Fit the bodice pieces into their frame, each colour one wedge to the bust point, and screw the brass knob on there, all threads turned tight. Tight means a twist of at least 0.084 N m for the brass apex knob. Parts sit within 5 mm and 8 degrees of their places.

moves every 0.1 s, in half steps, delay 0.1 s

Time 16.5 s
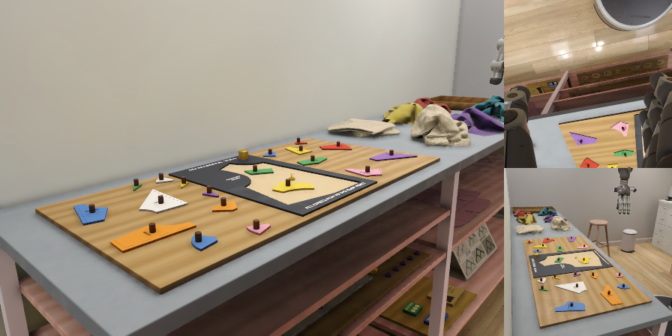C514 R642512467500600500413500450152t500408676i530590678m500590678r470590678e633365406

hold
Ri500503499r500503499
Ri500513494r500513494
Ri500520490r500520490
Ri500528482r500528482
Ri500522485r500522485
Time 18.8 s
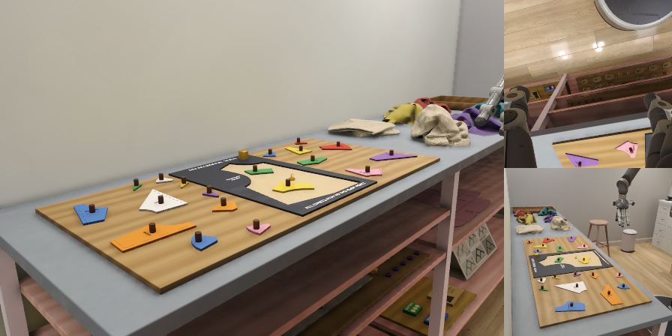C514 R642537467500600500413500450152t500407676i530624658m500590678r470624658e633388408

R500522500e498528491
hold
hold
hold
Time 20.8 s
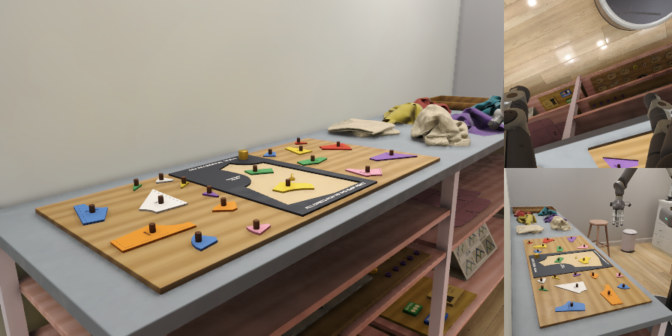C514 R658541481500600500406500466152t500407676i530624658m500590678r470624658e639394420

B556500500
B550500500
B540500500
B528500501
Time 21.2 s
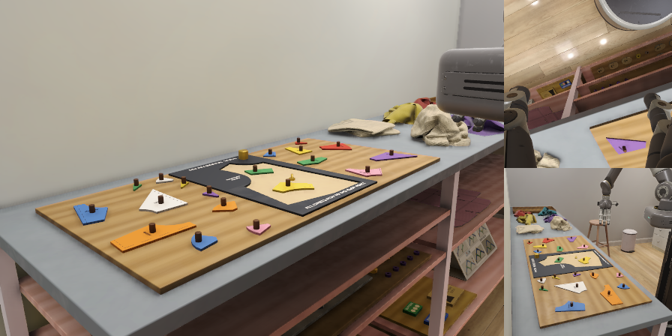C514 R649541505500600500406500466152t500407676i530624658m500590678r470624658e629394447

B514500501
B503500506
B499500520
B499500538
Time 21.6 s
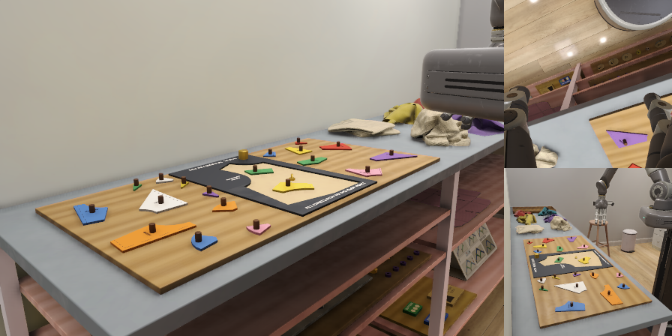C514 R646541509500600500406500465152t500407676i530624658m500590678r470624658e628394451

R495500503 B500500552
R496500501 B500500560
B500500562
B500500557
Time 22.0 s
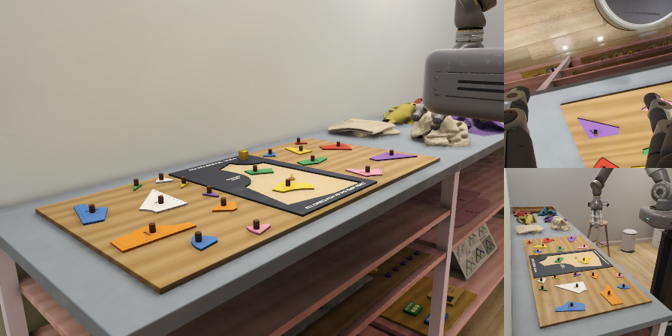C514 R625541513500600500413500450152t500407676i530624658m500590678r470624658e618394452

B500500546
B500500531
B500500514
R504500499
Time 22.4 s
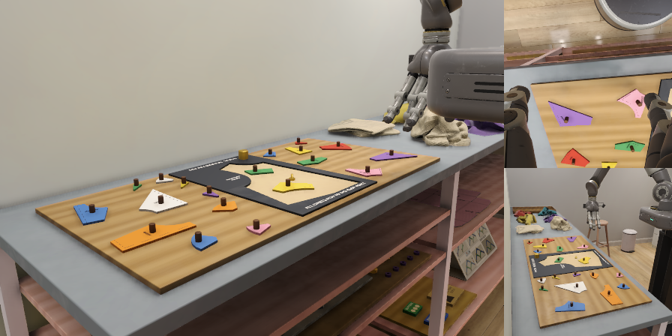C514 R608541513500600500420500439152t500407676i530624658m500590678r470624658e607394452

hold
R500500500
hold
hold
hold
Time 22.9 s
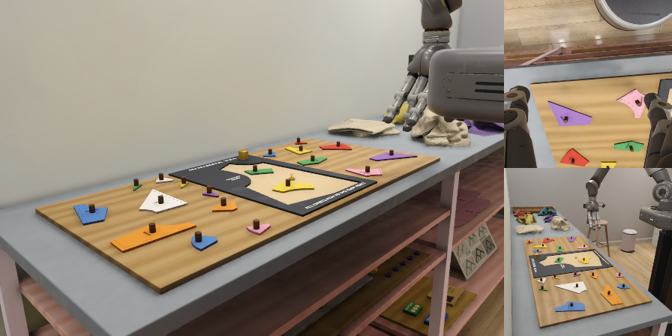C514 R609541513500600500420500440152t500407676i530624658m500590678r470624658e607394452

R492500498500506500500t500507500m500493500
R481500494500512500500t500512500m500488500
R464502487500522500500t500511500m500489500
R449502483500532500500t500510499m500490499
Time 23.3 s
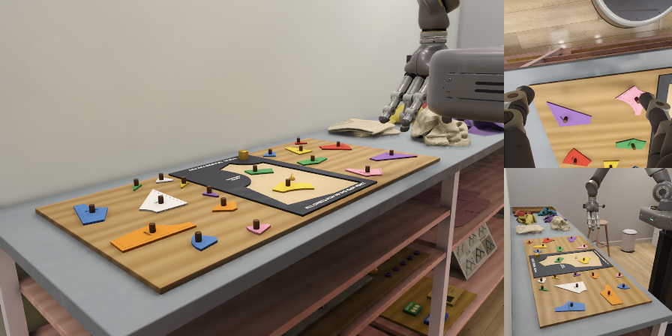C514 R606541512500600500416500445142t500416677i530624658m500581679r470624658e606394452

R439504480500536500500t500508499m500490499
R435506479499538502500t500507500m500489500
R435506479499540502500t500506500m500488500
R435508479499540502500t500507500m500488500
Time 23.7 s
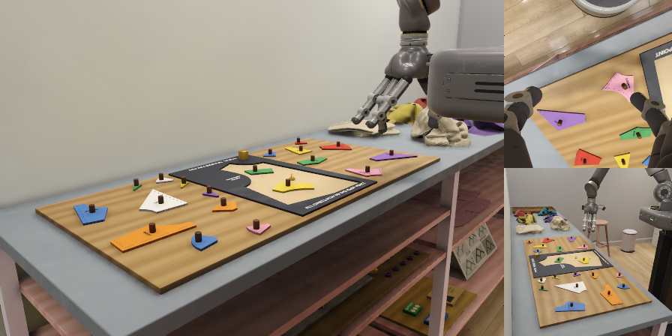C514 R592542508499600500404499472120t500425676i530624658m500569678r470624658e598393450

R435510479499540502500t500507500m500488500
R437510480500540500500t500508500m500488500
R435510479500540500500t500508499m500488500
R435512479499540502500t500509500m500488500
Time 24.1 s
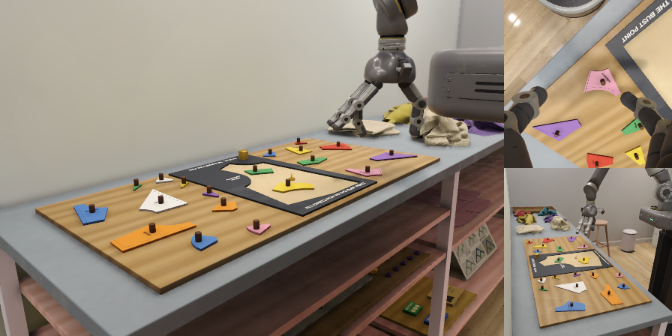C514 R578544503499600500400499503099t500432676i530624658m500554678r470624658e588393449

R435512479499540502500t500509500m500488500
R437512480499540502500t500510500m500488500
R435514479501540502500t500510500m500488500
R435514479502540501500t500510500m500488500
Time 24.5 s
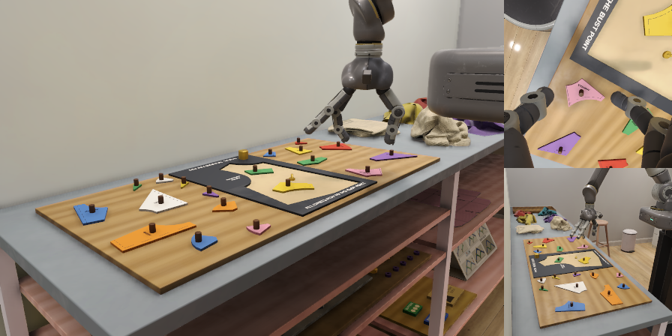C514 R563547499498600501406498534075t500442676i530624658m500540678r470624658e578394447

R435514479500540500500t500510500m500488500
R435516479499538502500t500511500m500488500
R437518480501538502500t500512500m500490500
R438516478502540501500t500512500m500495500e442516477
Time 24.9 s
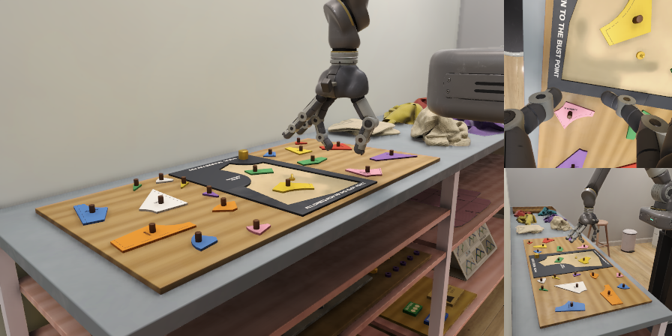C514 R549551494498600502421497561050t500453676i530624658m500527678r470624658e567397444

R436516477500540500500t500512500m500496500e439518474
R433518479501540502500t500513500m500498500
R437520480501540502500t500513500
R437518480500538500500t500503499m500495499
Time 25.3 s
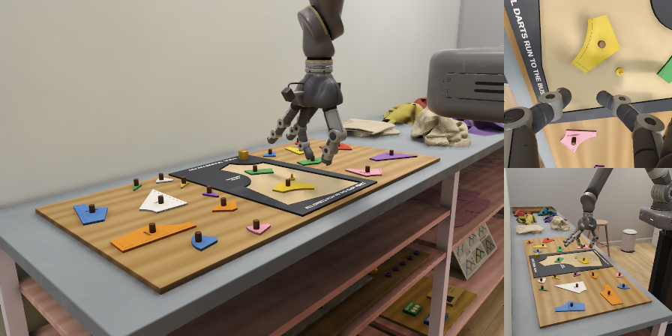C514 R534555489498600503445496583031t500467676i530624658m500522678r470624658e554401439

R439518480500538500500t500511496i500498501m500482493r500498501
R443518479502534501500t500503500i500501499m500499500r500501499
R460512486502524501500t500511497i500499500m500489495r500499500
R477506493502514501500t500499502i500505496m500510504r500505496
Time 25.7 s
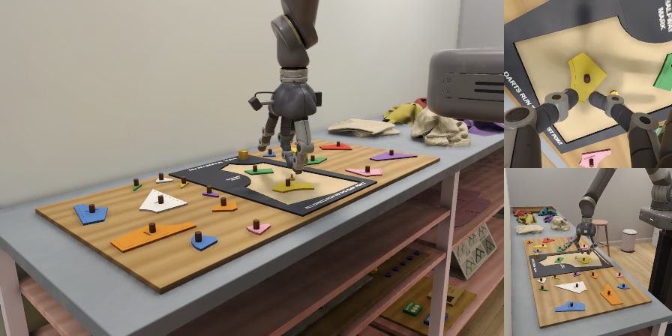C514 R522559485499600504469496595014t500475675i530620661m500513675r470620661e542406433

R488504497499506502500t500501501
R498502499499502502500i500505496r500505496
Rt500500501i500504496m500505501r500504496
Rm500502500
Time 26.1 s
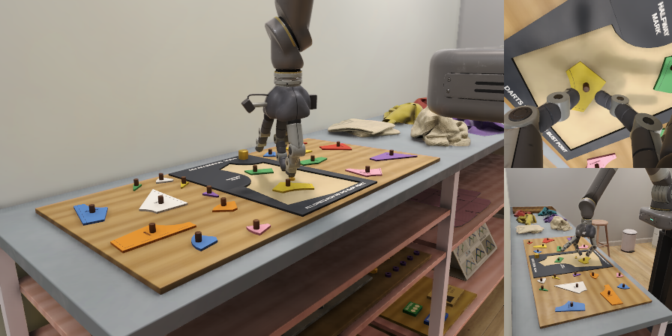C514 R519559485499600504474496597020t500476676i530623659m500520678r470623659e540408431

R501502498
R502512501i500501499r500501499
R502522501
R502526501
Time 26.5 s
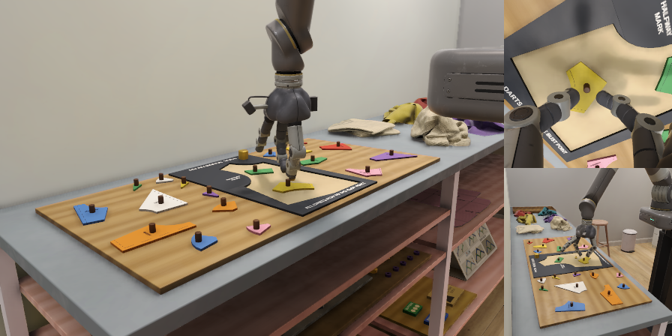C514 R520561485499600504474496596022t500476676i530625657m500521678r470625657e540408432

R500524500t500505500m500496500
R500518500t500506500m500495500
R500510500m500495500
R500504500t500506500m500495500
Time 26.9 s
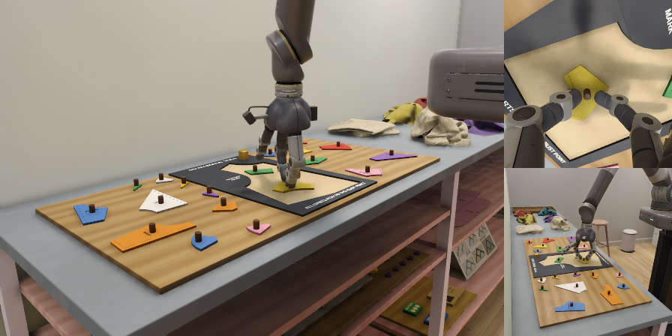C514 R520566485499600504474496596015t500480676i530625656m500518678r470625656e538411435

Rt500506500m500495500
Rt500506500m500495500
Rt500502499m500497499
Rt500504497i500496503m500491496r500496503
Rt500508496i500493506m500486494r500493506
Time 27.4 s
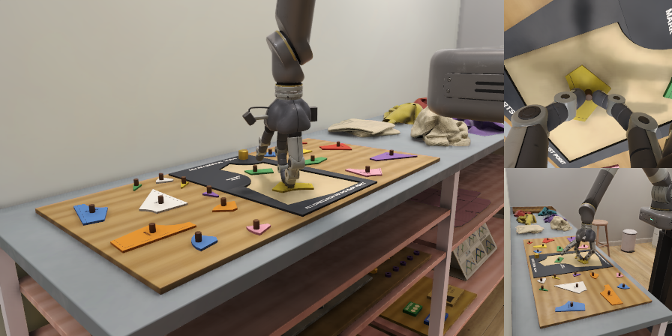C514 R520566485499600504474496596008t500484677i530625657m500515679r470625657e538412435

Rt500509496i500493506m500485493r500493506
R500494500t500510496i500492506r500492506
R500486500i500492506r500492506
R500474500i500492506r500492506
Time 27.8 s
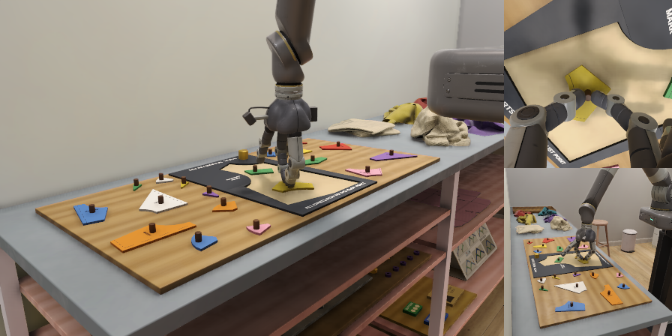C514 R520566485499600504474496596006t500485676i530618663m500514678r470618663e538411435

R500464500500498500500i500492505r500492505
R498462506500490500500i500492505r500492505
R494466513500480500500i500492505r500492505
R486472525500460500500i500492505r500492505
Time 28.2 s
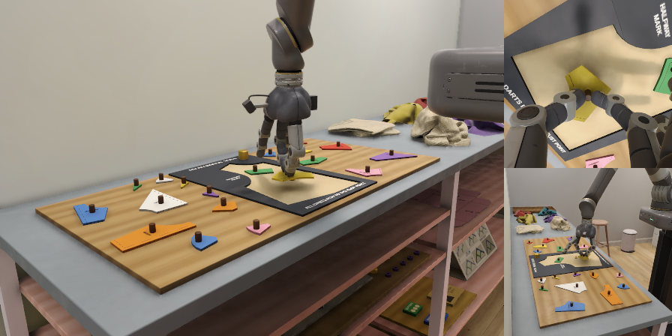C514 R519559485498600504471495596006t500485676i530608669m500514678r470608669e541407432

R482478534500440500500i500492504r500492504
R478482541500430500500i500493504r500493504
R477484543500428500500e515508534
R477486543500426500500i500496502r500496502e515512535
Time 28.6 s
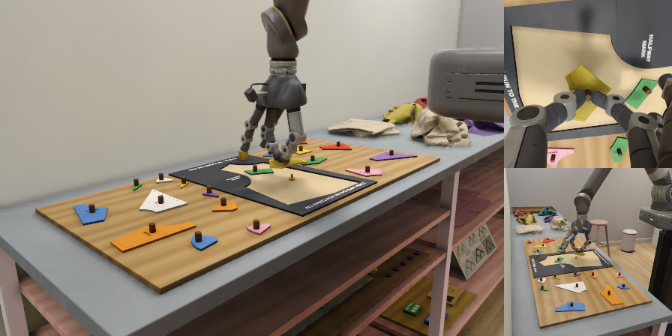C514 R515553492497600503434495575006t500485676i530599674m500514678r470599674e546405437

R478488541500424500500
R477492543500424500500
R477494543500426500500
R477498543500426500500
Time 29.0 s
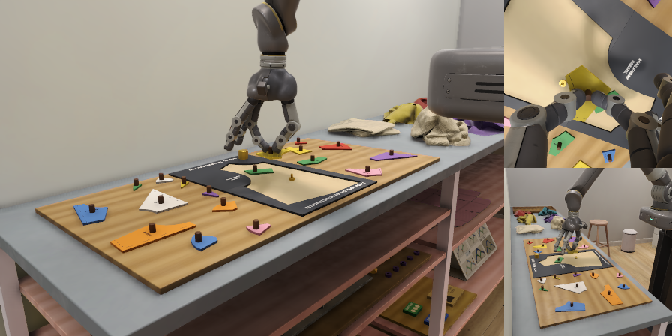C514 R510551502496600501404496526006t500485676i530595676m500514678r470595676e550408446

R477500543502426501500
R477502543501426502500
R475504543499426502500
R477506543500426500500
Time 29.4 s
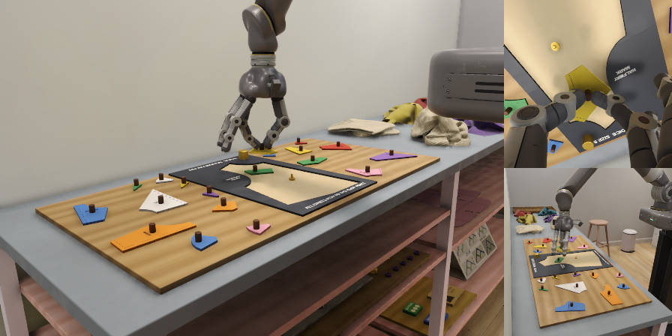C514 R504551512496600498408495462006t500485676i530595677m500514678r470595677e554417458

R477508543502426501500
R475510543502424501500
R477512543500426500500
R478516541500430500500
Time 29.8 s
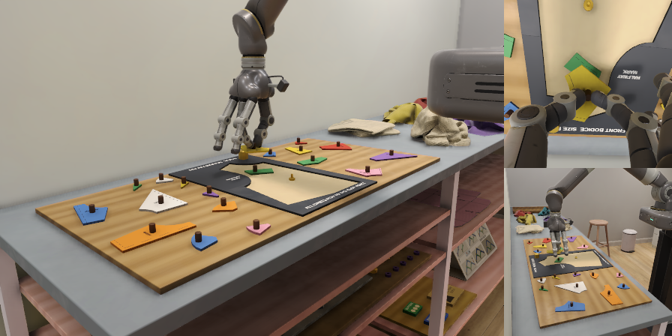C514 R499553522498600496444496417006t500485676i530595676m500514678r470595676e555427467

R479518536501436502500
R486518525501452502500
R491520516502472501500
R495526509502488501500
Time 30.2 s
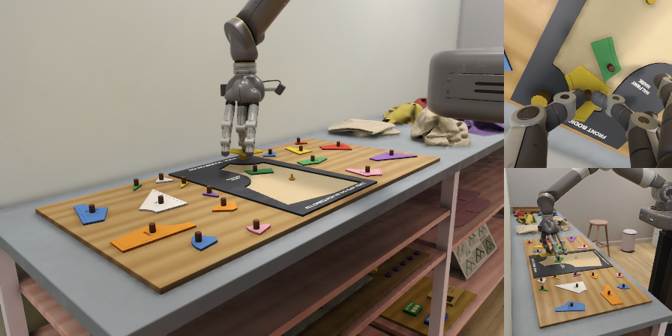C514 R496556529499600496481495402006t500485676i530595676m500514678r470595677e555435471

R498532501
R500528500500500500500
R501522498
hold
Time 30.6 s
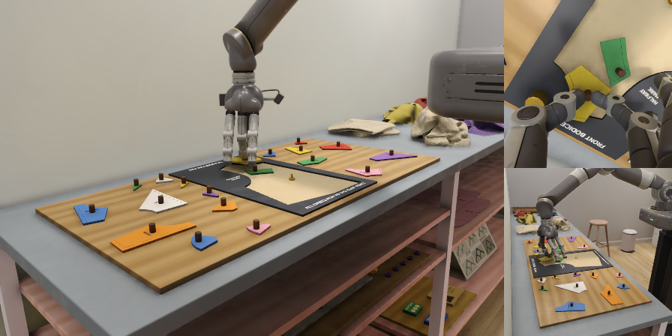C514 R495562530499600496486496401006t500485676i530595676m500514678r470595677e553440473

R500502500
hold
hold
R500502500500498500500
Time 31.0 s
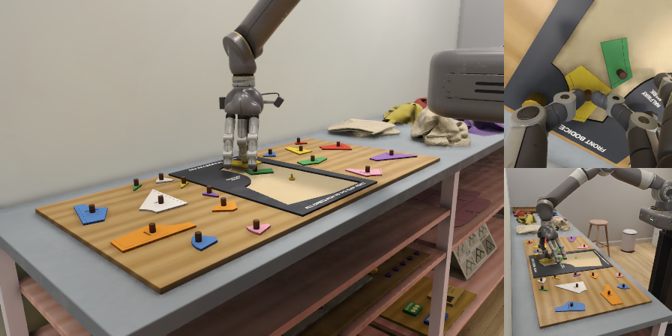C514 R495564530499600496486496401006t500485676i530595676m500514678r470595677e553441473

R501504502500496500500
R501506502
R499508502
R499506502
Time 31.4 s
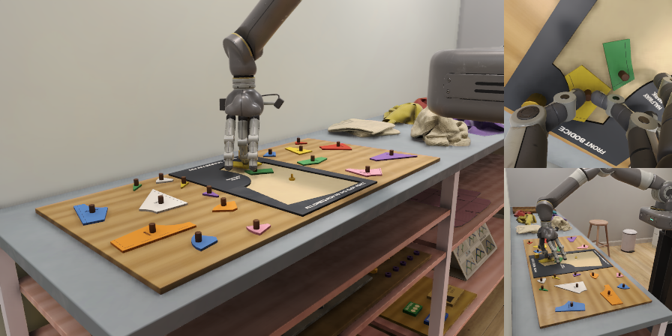C514 R495565530500600496488496401006t500485676i530595676m500514678r470595677e553442473

R499504504500502500500t500507497m500490496
Rt500502499m500496499
R500502500t500499500m500501500
Rt500498500m500502500
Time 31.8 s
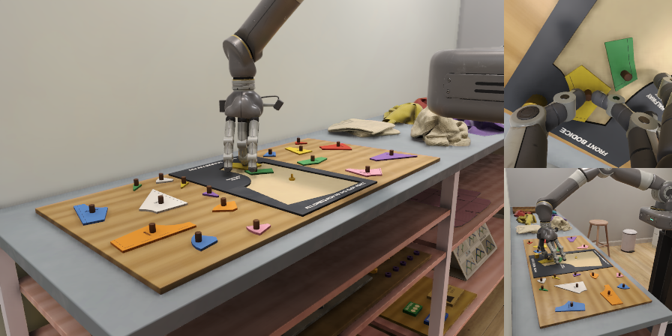C514 R495566531500600496487496401007t500484676i530595676m500515678r470595677e553443474

R500498500t500496500m500503500
R500496500t500496500m500504500
R500494500t500494500i500515492m500505500r500515492
Ri500519489r500519489
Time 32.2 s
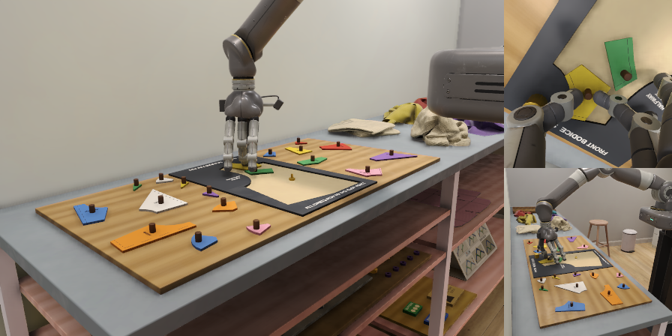C514 R495566531500600496487496401014t500481676i530595676m500518678r470595676e553443474

Ri500519489r500519489
Ri500516489r500516489
Ri500512491r500512491
R500496500i500508493r500508493
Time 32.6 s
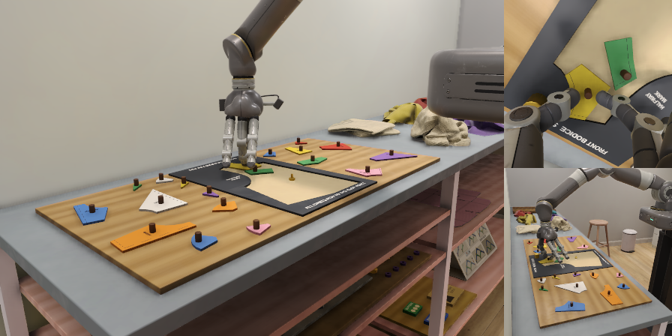C514 R495565531500600496487496401021t500477676i530618663m500521678r470618663e553443473

R500480500
R504464501500502500500i500503497r500503497e501474490
R514458508500510500500i500504496r500504496
R527458520499520502500
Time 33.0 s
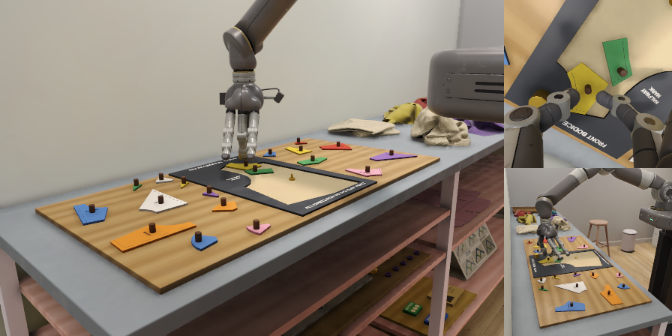C514 R496560531499600496485496401021t500477676i530621660m500521678r470621660e553440472

R555464541499540502500
R583470559499560502500i500503497r500503497
R597478568501570502500
R600484571503574503500
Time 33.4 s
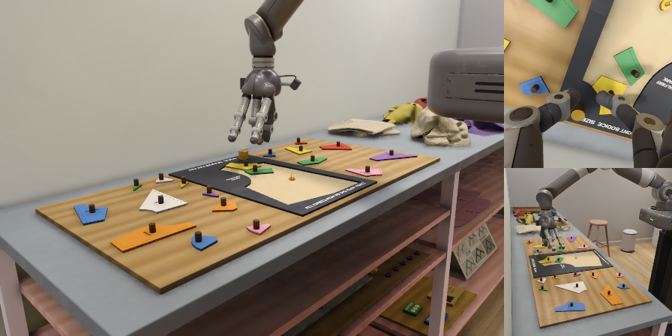C514 R510552541496600497451496413021t500477676i530621661m500521678r470621661e560434473

R600490571501576502500i500503497r500503497
R602492573501574502500
R602500573504574501500i500503497r500503497
R600504573504574501500i500503497r500503497
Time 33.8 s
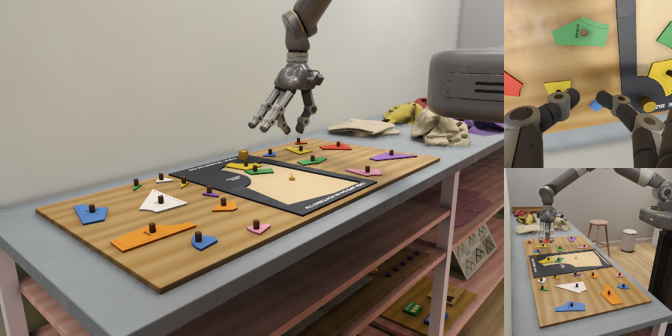C514 R532550557494600501411495454021t500477676i530619662m500521678r470619662e570432477

R600508573504574501500i500503497r500503497
R600514571504574499500i500506494r500506494
R595520567504572499500
R586524562504566499500i500507494r500507494
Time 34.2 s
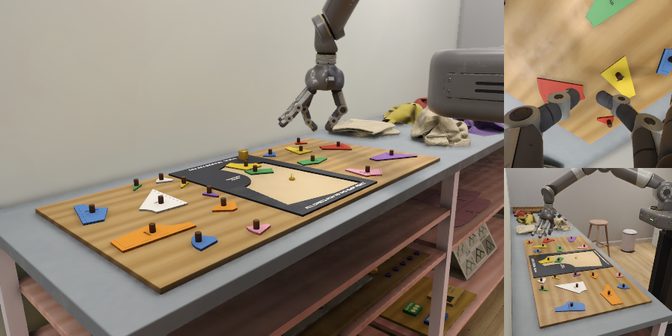C514 R557553575497600508402495518021t500477676i530618662m500521678r470618662e577440483

R562530545502546499500
R538532528502526499500i500503497r500503497
R516520511502512499500i500503497r500503497
hold
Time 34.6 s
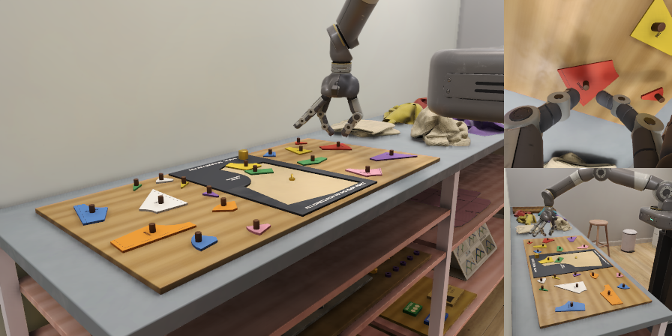C514 R567559582499600509409496541021t500477676i530622660m500521678r470622660e579449487

R498498499i500503497r500503497
Ri500505496r500505496
R500502500
R500510500
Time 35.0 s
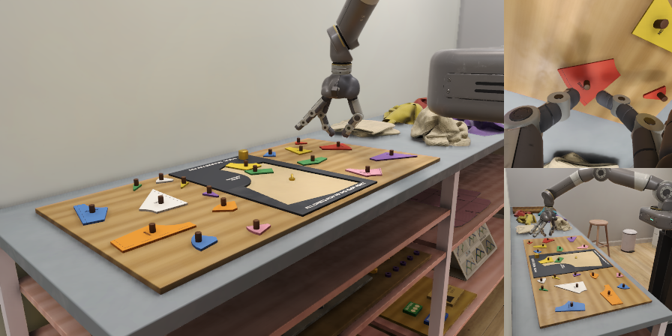C514 R567559582500600510409496541021t500477676i530622660m500521678r470622660e579449487

R500522500
R500528500
R500526500t500504500i500502498m500496500r500502498
R500518500t500505500m500495500
